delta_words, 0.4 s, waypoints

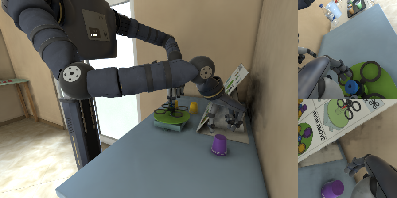R 231 241 414, 0 100 0, 98 0 21, 56, tips 15 11 124, 24 83 125, 6 82 125, -10 40 67, -21 39 60. L 99 220 639, 0 100 1, 14 -1 99, 40, tips 16 -19 124, 23 -74 125, 6 -74 125, -10 -40 66, -21 -39 60. Base. Camera 336, -1 30 95, 100 4 0

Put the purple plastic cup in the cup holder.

R right 0 tipaway 0 open 1t500500500i500500500m500500500r500501499l500500500 L up 15 ccw 20t501501500i500500500m500501500r500500500l500500500 B500500500
